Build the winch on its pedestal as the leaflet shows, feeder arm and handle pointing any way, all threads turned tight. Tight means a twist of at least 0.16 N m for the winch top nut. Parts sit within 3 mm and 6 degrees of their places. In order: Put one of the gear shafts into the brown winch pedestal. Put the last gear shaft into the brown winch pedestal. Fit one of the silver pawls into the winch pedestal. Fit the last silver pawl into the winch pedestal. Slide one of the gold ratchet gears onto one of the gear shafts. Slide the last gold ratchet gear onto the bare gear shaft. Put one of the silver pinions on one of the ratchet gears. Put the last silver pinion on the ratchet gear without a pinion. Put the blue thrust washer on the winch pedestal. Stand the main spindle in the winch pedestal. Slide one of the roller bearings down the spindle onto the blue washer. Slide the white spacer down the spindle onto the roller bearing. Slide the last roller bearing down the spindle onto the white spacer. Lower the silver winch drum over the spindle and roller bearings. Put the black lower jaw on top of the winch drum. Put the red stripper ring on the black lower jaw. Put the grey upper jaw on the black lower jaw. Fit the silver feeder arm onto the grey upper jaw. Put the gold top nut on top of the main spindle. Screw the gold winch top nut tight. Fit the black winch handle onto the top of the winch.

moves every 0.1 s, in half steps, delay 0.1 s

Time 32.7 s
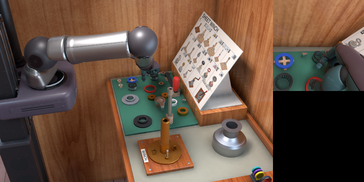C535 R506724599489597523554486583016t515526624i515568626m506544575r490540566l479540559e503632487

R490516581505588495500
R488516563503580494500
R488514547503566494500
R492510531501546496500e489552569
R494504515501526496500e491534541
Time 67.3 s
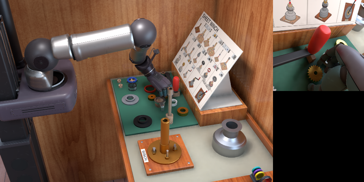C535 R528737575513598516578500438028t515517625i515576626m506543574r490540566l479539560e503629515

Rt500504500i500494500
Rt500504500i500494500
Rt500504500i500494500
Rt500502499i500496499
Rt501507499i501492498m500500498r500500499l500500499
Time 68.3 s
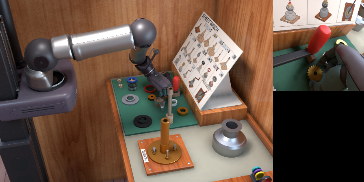C535 R528737575513598516578500438019t515523624i516569626m507543570r490540562l479539556e503629515

Rm500500497r500500497l500500498
hold
Rm500500497r500501497l500500498
hold
R497486494
R495464489500498500500m500501498r499501499l500501499
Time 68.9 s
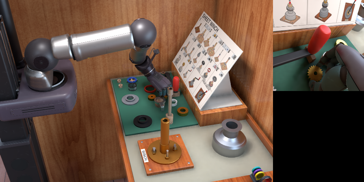C535 R528737575513598516578500438019t515523624i515569626m507543565r491541557l479540552e503629515

R483438472500494500500
R465418445500484500500e492422434
R449410413500476500500t500514497m500501499r500501499l500501499e486408401
R442412388500472500500
R442428368500474500500
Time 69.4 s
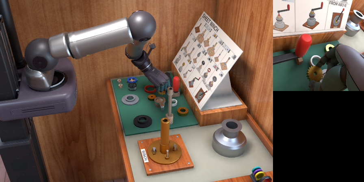C535 R522723564511598517584500446020t515523624i515569626m507545563r490542556l478541551e500612500

R450452353500478500500
R457474343500482500500e446434366
R462486338500484500500e437446363
R464490336500486500500e423452363
R465492334500486500500e408450367
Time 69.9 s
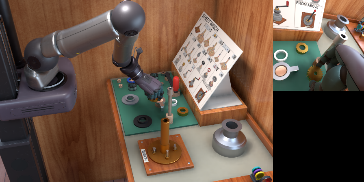C535 R513714536509598519591500458020t515523624i515569626m507545563r490542556l478542551e492599477

R464492336500486502500e391452371
R462492336500486502500e376454377
R466492336500486500500e361460386
R470494337500486500500e352466399
R498500344500482500500
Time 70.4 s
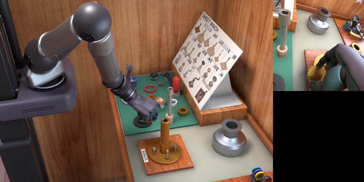C535 R506713497506598520595500469020t515523624i515569626m507545563r490542556l478542551e461588445

R540512362500478500500
R581524387498476500500
R606530413498474500500
R597534448500478500500
R562536486
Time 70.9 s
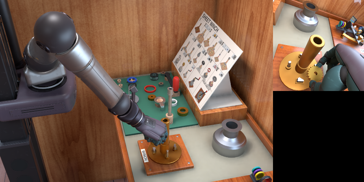C535 R516716472503598521599500484020t514523624i515569626m507545563r490542556l478542551e451590436

R527530509500494500500
hold
R499506508
R498500504
hold
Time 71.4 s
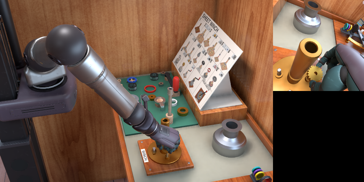C535 R524722471501598521600501490020t514523624i515569626m507545563r490542556l478542551e456597434

hold
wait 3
R498498504
hold
hold
hold
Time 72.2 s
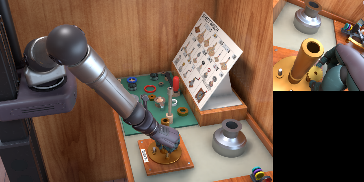C535 R524722472502598521599501490020t514523624i515569626m507545563r490542556l478542551e457597434

R500500500504500497500
R500504500507500495500
R500508498
R498512500
R498520502
R498526502
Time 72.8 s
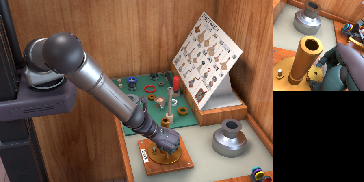C535 R524724471504597524599499490020t514523624i515569626m507545563r490542556l478542551e455602430

R498530502
R498530502
R498526500
R498520500
hold
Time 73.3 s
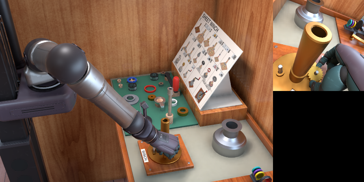C535 R524730472504597524599499490020t514523624i515569626m507545563r490542556l478542551e456607429

hold
hold
R498500502t501510498i501489497
Rt500503499i500496499
Rt500499500i500501500
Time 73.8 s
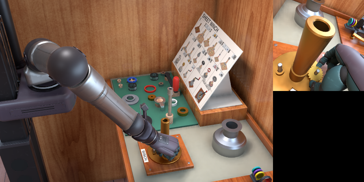C535 R524731471504597524599499490020t515522624i514569625m507545563r490542556l478542551e457609428

Rt500497500i501503500
Rt500495500i501505500
Rt500493500i500508500m500499505r500500503l500499504
Rt501497500i500506500m500498507r500499504l500499503
Ri500502500m500498507r500500505l501498506
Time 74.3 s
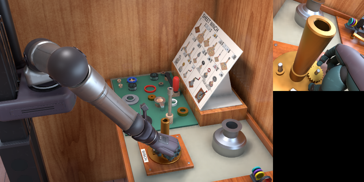C535 R524731472504597524599499490030t514516624i515577626m507544565r490542558l478541553e457609428

Rm500500506r500500504l500499503
Rm500500504r500500504l500500503
Rm500500503r500500502l500500502
Rr500500502
Rl501500501
Rr500499501l501500501
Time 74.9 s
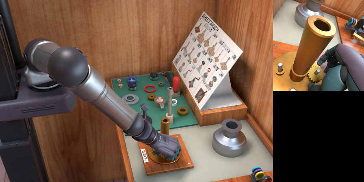C535 R524731472504597524599499490029t515516624i515577626m507543574r490542565l479540559e457609428

Rr500499501
R497490496t500499500i500501500
R490472485r500499501
R467460478
R426458479498502500500
R397464501496502499500e425460488
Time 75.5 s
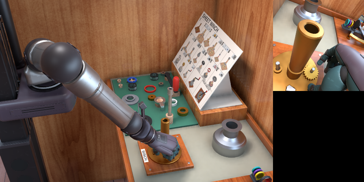C535 R519726468504597523599499490030t515515624i515578626m507543574r490540566l479539559e450604427

R387466536494502501500e447456501
R407470581494502501500
R440474621494502501500
R469480645494502501500
R484482655494502503500e638492588
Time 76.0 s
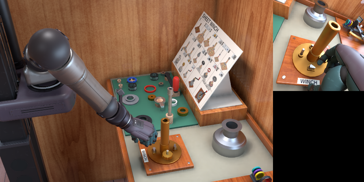C535 R502720486504598519599498488030t515515624i515578626m507543574r490540566l479539559e453596433

R488482658494502503500e640502600
R488482658494502503500e635512614
R492490656494502501500e631524626
R500500657494502501500e624536637
R513514655e613550639
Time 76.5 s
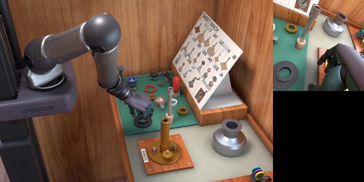C535 R501717519503599515599499486030t515515624i515578626m507543574r490540566l479539559e482599457

R523526654496500501500e597560639
R531534651496500501500e581566637
R533538649e564566635
R532536643498502500500e548564627
R530534633498502500500e534558617
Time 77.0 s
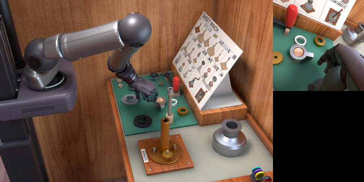C535 R508724552502599512599500486030t515515624i515578626m507543574r490540566l479539559e499613487

R526528610e522548596
R520522583498500500500e513536570
R512514552
R505506525
hold
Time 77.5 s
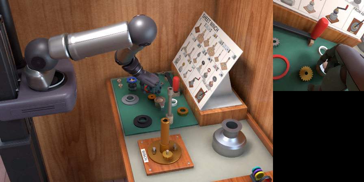C535 R512729569502599510599500485030t515515624i515578626m507543574r490540566l479539559e502620502

hold
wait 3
R499498496
R499498494
hold
hold
